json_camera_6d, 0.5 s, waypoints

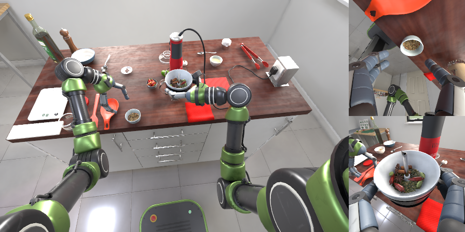R 21 -127 645, -57 -42 71, 80 -51 33, 99, tips 0 -57 145, 12 59 146, -12 58 147. L -254 -57 741, 36 69 63, 52 -71 47, 74, tips 0 47 145, 12 -45 147, -12 -45 147. Base. Head -9 56. Camera 696, 0 -56 -83
{"right": {"position": [0.021, -0.127, 0.645], "rotation": [-0.216, -0.751, -0.624, 0.795, -0.506, 0.335], "gripper": 0.099, "thumb": [0.000, -0.057, 0.145], "index": [0.012, 0.059, 0.146], "middle": [-0.012, 0.058, 0.147]}, "left": {"position": [-0.254, -0.057, 0.741], "rotation": [-0.774, -0.158, 0.614, 0.521, -0.709, 0.474], "gripper": 0.074, "thumb": [0.000, 0.047, 0.145], "index": [0.012, -0.045, 0.147], "middle": [-0.012, -0.045, 0.147]}, "base": [0.000, 0.000, 0.000], "head": [-0.149, 0.979]}

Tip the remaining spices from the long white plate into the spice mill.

{"right": {"position": [0.014, -0.128, 0.645], "rotation": [-0.219, -0.751, -0.623, 0.796, -0.507, 0.331], "gripper": 0.084, "thumb": [0.000, -0.029, 0.145], "index": [0.012, 0.035, 0.147], "middle": [-0.012, 0.031, 0.147]}, "left": {"position": [-0.260, -0.057, 0.743], "rotation": [-0.772, -0.155, 0.617, 0.520, -0.712, 0.472], "gripper": 0.075, "thumb": [0.000, 0.047, 0.145], "index": [0.012, -0.045, 0.147], "middle": [-0.012, -0.045, 0.147]}, "base": [-0.004, -0.008, -0.024], "head": [-0.149, 0.979]}
